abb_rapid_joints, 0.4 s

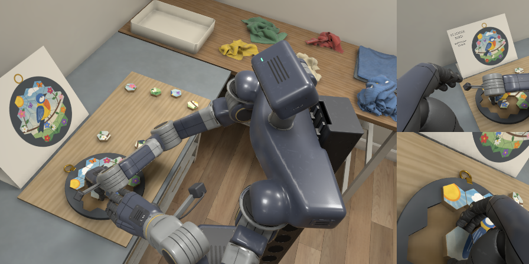R joints -5 55 -56 68 6 -112 98, 548 -36 36, -1 -1 -100, 61 -79 1, 44, tips 13 16 125, 24 75 125, 6 75 125, -10 42 57, -22 41 52. L joints 62 76 -23 108 105 -102 29, 377 217 385, -2 -50 -87, -89 41 -21, 96, tips 15 12 123, 21 -106 124, 4 -106 125, -13 -107 122, -28 -104 102. Torso joints 528. Base. Camera 345 646 1122, -11 -67 -73, -99 2 13
T_ROB_R: MoveAbsJ [-5.3,54.9,-55.9,68.0,6.0,-111.8,97.6], vmax, fine, tool0;
T_ROB_R: g_MoveTo 44.2;
T_ROB_R: Set_thumb [13.4,15.8,124.6];
T_ROB_R: Set_index [23.8,74.6,125.1];
T_ROB_R: Set_middle [5.9,75.3,125.4];
T_ROB_R: Set_ring [-9.9,42.5,57.1];
T_ROB_R: Set_little [-21.6,40.8,52.3];
T_ROB_L: MoveAbsJ [62.2,75.8,-23.3,107.6,105.1,-101.9,28.6], vmax, fine, tool0;
T_ROB_L: g_MoveTo 96.0;
T_ROB_L: Set_thumb [15.0,12.0,123.1];
T_ROB_L: Set_index [21.1,-105.7,124.2];
T_ROB_L: Set_middle [4.0,-106.2,125.3];
T_ROB_L: Set_ring [-12.5,-106.9,121.5];
T_ROB_L: Set_little [-28.1,-104.4,102.2];
Set_torso [528.4];
Set_base [0.0,0.0,0.0];

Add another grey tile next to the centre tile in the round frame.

T_ROB_R: MoveAbsJ [-5.4,55.1,-55.7,68.1,6.0,-112.2,97.5], vmax, fine, tool0;
T_ROB_R: g_MoveTo 49.9;
T_ROB_R: Set_thumb [13.6,12.1,124.7];
T_ROB_R: Set_index [23.9,78.0,125.2];
T_ROB_R: Set_middle [6.0,78.6,125.7];
T_ROB_R: Set_ring [-10.0,41.8,57.6];
T_ROB_R: Set_little [-21.3,40.8,52.4];
Set_base [-0.1,0.0,0.0];
